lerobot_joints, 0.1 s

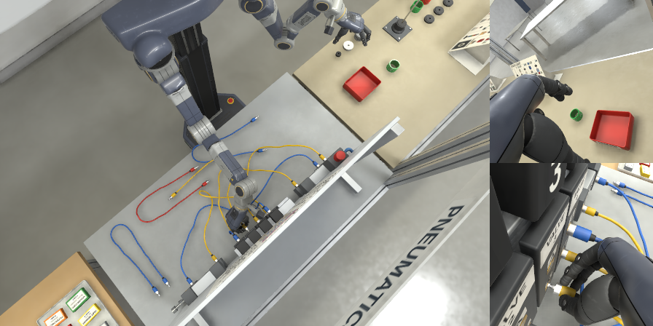R joints 5 41 1 53 -33 -72 97, 655 -355 919, 39 8 -92, 0 -100 -9, 8, tips 13 33 124, 23 56 125, 5 58 125, -10 43 56, -22 42 51. L joints 53 34 -16 123 7 -106 7, 410 451 1153, 16 13 -98, -77 -60 -21, 96, tips 15 12 123, 24 -106 124, 6 -106 125, -10 -40 66, -21 -39 60. Torso joints 692. Base. Camera 678 -373 2173, -17 16 -97, 68 74 0
{"right_j1.pos": 5.0, "right_j2.pos": 41.3, "right_j3.pos": 1.5, "right_j4.pos": 52.7, "right_j5.pos": -32.8, "right_j6.pos": -71.8, "right_j7.pos": 96.8, "right_grip.pos": 9, "right_thumb_x.pos": 13.4, "right_thumb_y.pos": 33.5, "right_thumb_z.pos": 124.0, "right_index_x.pos": 22.8, "right_index_y.pos": 56.0, "right_index_z.pos": 124.6, "right_middle_x.pos": 5.0, "right_middle_y.pos": 57.7, "right_middle_z.pos": 124.7, "right_ring_x.pos": -10.1, "right_ring_y.pos": 43.3, "right_ring_z.pos": 55.8, "right_little_x.pos": -22.1, "right_little_y.pos": 42.1, "right_little_z.pos": 50.6, "left_j1.pos": 52.6, "left_j2.pos": 34.4, "left_j3.pos": -15.7, "left_j4.pos": 122.7, "left_j5.pos": 7.3, "left_j6.pos": -106.2, "left_j7.pos": 7.5, "left_grip.pos": 100, "left_thumb_x.pos": 15.2, "left_thumb_y.pos": 11.8, "left_thumb_z.pos": 123.1, "left_index_x.pos": 24.0, "left_index_y.pos": -105.9, "left_index_z.pos": 124.2, "left_middle_x.pos": 6.3, "left_middle_y.pos": -106.3, "left_middle_z.pos": 125.2, "left_ring_x.pos": -9.6, "left_ring_y.pos": -39.9, "left_ring_z.pos": 66.2, "left_little_x.pos": -21.3, "left_little_y.pos": -39.2, "left_little_z.pos": 60.0, "t1.pos": 691.6, "forward.pos": 0.0, "left.pos": 0.0, "turn_left.pos": 0.0}

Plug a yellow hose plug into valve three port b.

{"right_j1.pos": 5.0, "right_j2.pos": 42.6, "right_j3.pos": 1.5, "right_j4.pos": 51.1, "right_j5.pos": -32.9, "right_j6.pos": -71.5, "right_j7.pos": 97.1, "right_grip.pos": 0, "right_thumb_x.pos": 17.9, "right_thumb_y.pos": 57.4, "right_thumb_z.pos": 114.4, "right_index_x.pos": 21.5, "right_index_y.pos": 45.3, "right_index_z.pos": 120.2, "right_middle_x.pos": 5.0, "right_middle_y.pos": 46.9, "right_middle_z.pos": 119.6, "right_ring_x.pos": -10.3, "right_ring_y.pos": 43.5, "right_ring_z.pos": 55.7, "right_little_x.pos": -21.7, "right_little_y.pos": 42.1, "right_little_z.pos": 50.5, "left_j1.pos": 52.6, "left_j2.pos": 34.4, "left_j3.pos": -15.7, "left_j4.pos": 122.6, "left_j5.pos": 7.3, "left_j6.pos": -106.2, "left_j7.pos": 7.5, "left_grip.pos": 100, "left_thumb_x.pos": 15.2, "left_thumb_y.pos": 11.8, "left_thumb_z.pos": 123.1, "left_index_x.pos": 24.0, "left_index_y.pos": -105.9, "left_index_z.pos": 124.2, "left_middle_x.pos": 6.3, "left_middle_y.pos": -106.3, "left_middle_z.pos": 125.2, "left_ring_x.pos": -9.6, "left_ring_y.pos": -39.9, "left_ring_z.pos": 66.2, "left_little_x.pos": -21.3, "left_little_y.pos": -39.2, "left_little_z.pos": 60.0, "t1.pos": 691.7, "forward.pos": 0.1, "left.pos": 0.0, "turn_left.pos": 0.0}
